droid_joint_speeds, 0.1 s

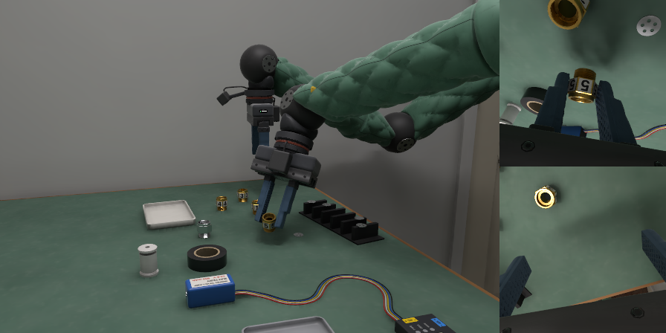R joints 47 20 -27 82 37 -116 25, 907 -245 924, 0 0 -100, 0 -100 0, 110. L joints 84 19 -104 80 59 -80 -55, 935 46 864, 36 30 -89, -81 57 -14, 27. Torso joints 721. Camera 1060 748 1113, -12 -97 -21, -99 13 -1

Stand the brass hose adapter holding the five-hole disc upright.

[0.00, 0.00, 0.00, 0.00, 0.00, 0.00, 0.00, 0.00, 0.09, -0.17, -0.26, -0.07, -0.26, -0.19, -0.28, 0.78, 0.000]
